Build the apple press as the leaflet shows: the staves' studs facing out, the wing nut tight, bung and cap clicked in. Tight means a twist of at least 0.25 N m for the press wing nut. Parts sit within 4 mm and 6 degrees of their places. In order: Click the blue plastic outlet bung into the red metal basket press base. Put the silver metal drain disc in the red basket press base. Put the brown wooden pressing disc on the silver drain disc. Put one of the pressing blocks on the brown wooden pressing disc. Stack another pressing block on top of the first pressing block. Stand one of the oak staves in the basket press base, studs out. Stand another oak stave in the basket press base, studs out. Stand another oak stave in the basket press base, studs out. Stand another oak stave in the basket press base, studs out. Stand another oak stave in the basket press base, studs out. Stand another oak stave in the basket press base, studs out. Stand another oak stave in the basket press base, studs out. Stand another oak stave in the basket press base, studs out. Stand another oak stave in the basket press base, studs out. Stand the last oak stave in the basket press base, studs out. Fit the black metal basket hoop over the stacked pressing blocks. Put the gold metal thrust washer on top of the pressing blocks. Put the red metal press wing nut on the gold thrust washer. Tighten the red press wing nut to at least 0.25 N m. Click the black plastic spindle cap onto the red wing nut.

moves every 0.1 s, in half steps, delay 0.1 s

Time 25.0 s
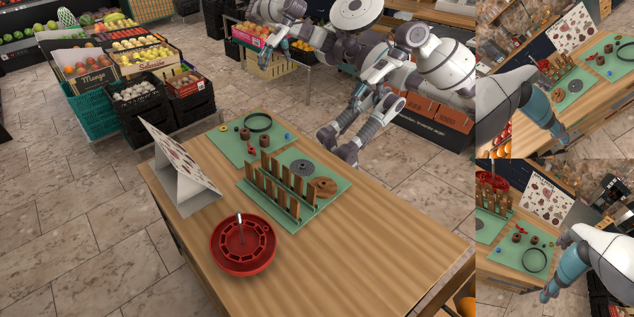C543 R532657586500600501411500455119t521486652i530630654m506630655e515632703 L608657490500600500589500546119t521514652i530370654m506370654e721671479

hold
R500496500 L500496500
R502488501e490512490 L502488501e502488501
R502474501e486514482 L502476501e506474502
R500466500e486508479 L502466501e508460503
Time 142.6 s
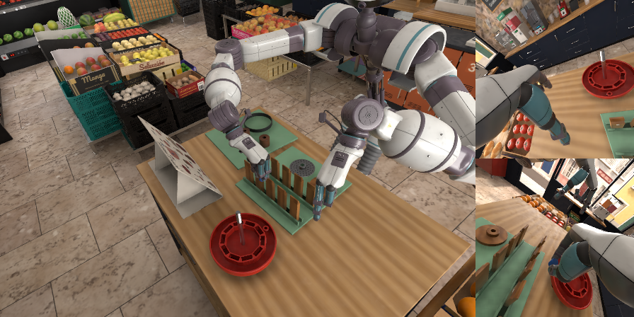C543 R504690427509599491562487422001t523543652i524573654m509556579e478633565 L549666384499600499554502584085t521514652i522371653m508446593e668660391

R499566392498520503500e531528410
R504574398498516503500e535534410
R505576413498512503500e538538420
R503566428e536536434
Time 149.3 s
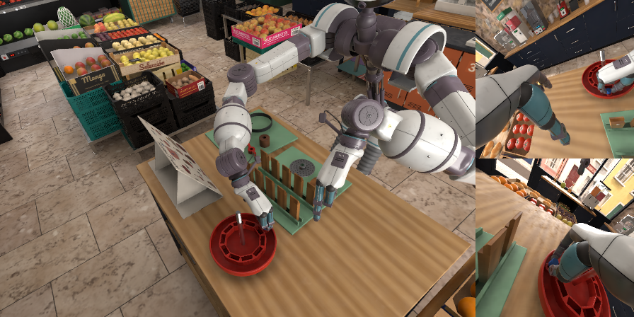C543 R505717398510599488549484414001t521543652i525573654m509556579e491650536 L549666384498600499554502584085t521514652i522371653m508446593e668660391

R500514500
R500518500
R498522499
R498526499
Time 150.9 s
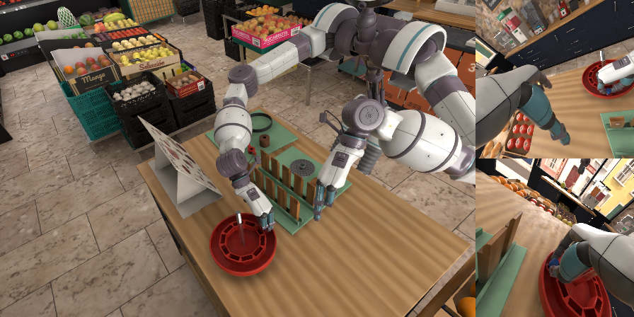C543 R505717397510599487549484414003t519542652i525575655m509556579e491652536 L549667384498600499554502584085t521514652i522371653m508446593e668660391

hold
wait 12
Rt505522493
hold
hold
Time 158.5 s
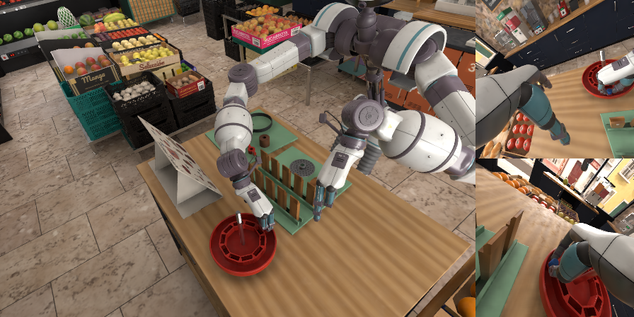C543 R504718398508599490550488414003t521542652i525575655m509556579e492650535 L549667384498600499554502584085t521514652i522371653m508446593e668660391

hold
hold
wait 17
Rt502522492
hold
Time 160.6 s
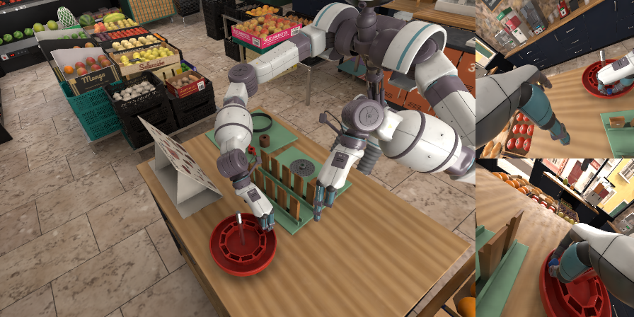C543 R505718398508599490550488414003t520542652i525575655m509556579e492650535 L549667384498600499554502584085t521514652i522371653m508446593e669660391

hold
hold
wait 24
R500496500
R500492500
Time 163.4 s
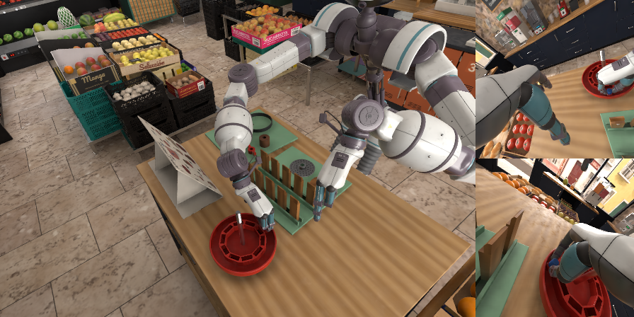C543 R505718398508599490550488414003t520542652i525575655m509556579e492650535 L549667384498600499554502584085t521514652i522371653m508446593e669660391

R501488498
R503490500502500501500
R504494498
hold
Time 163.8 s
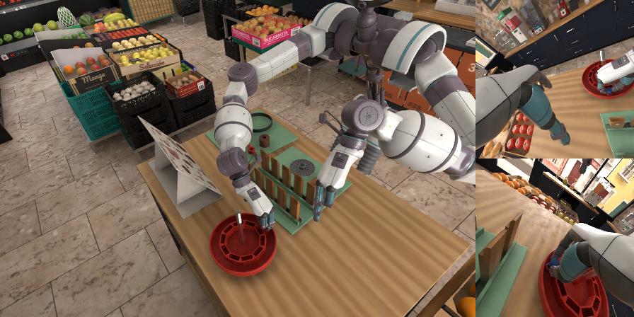C543 R505716398507599491550488414003t518542652i525575655m509556579e491648535 L549667384498600499554502584085t521514652i522371653m508446593e668660391

R503504500
R502508501
R500512500
R500512500
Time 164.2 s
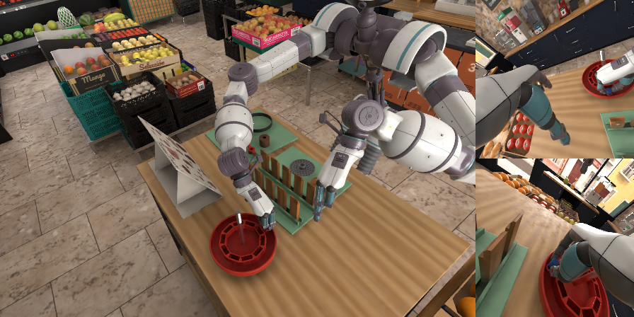C543 R505717398507599491550489414003t518542652i525575655m509556579e492648535 L549667384498600499554502584085t521514652i522371653m508446593e669660391

R500512500
R500516500
R500520500
R498526499
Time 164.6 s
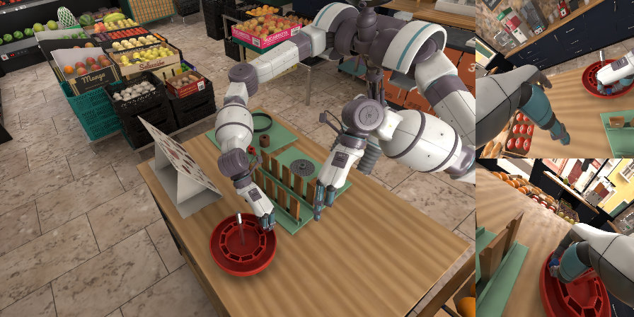C543 R505717398507599491550488414003t518542652i525575655m509556579e492650535 L549667384498600499554502584085t521514652i522371653m508446593e669660391

R498530499
R498534499503498500500t506521493
R498538499
R498504496500500500500 L497504495
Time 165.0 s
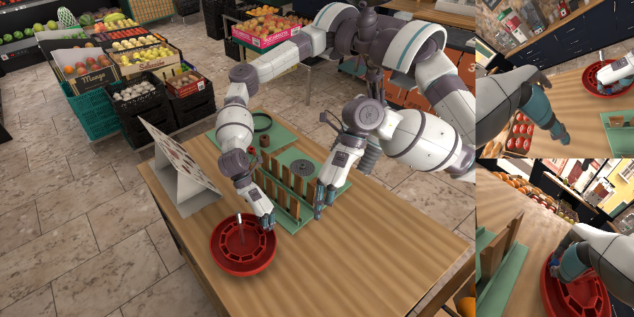C543 R505718398508599490550488414003t518542651i525574654m509556579e492650534 L549666384498600499554502584085t521514652i522371653m508446593e669660391

hold
R498506496503500500500
hold
L502498501
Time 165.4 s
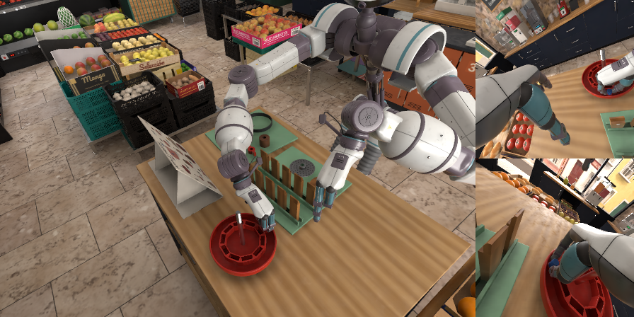C543 R505719398508599491550488414003t519541652i526574654m509556579e492651535 L549667384499600499554502584085t521514652i522371653m508446593e669660391

hold
hold
hold
hold
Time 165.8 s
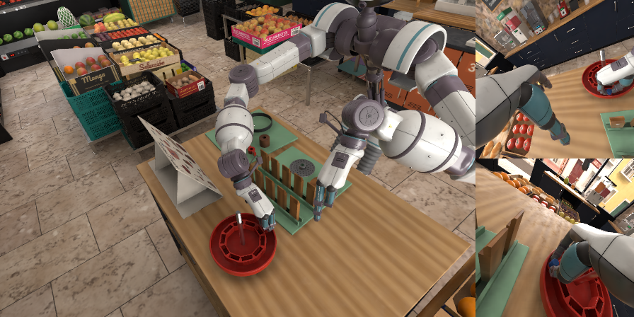C543 R505718398508599492550489414003t519541652i525574654m509556579e492651534 L549667384498600499554502584085t521514652i522371653m508446593e669660391

hold
hold
hold
hold
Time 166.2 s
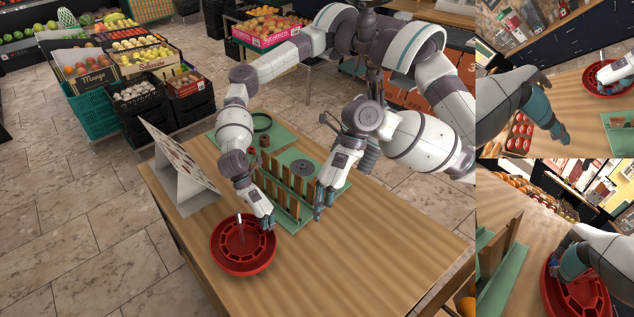C543 R505718398508599491550489414003t519541652i525574654m509556579e492650534 L549667384498600499554502584085t521514652i522371653m508446593e669660391

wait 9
Rt504522492
hold
hold
hold
